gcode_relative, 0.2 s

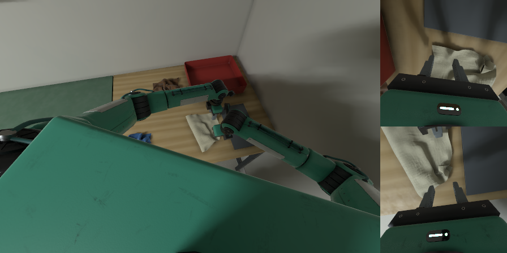R 467 -29 92, 18 10 -98, 49 -87 0, 46. L 607 43 36, -1 0 -100, -86 -50 1, 46. Base. Head 18 62. Camera 117 20 779, 44 15 -88, 31 -95 0

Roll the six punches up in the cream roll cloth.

T2 G91 G1 X2.5 Y-4.8 Z-5.1
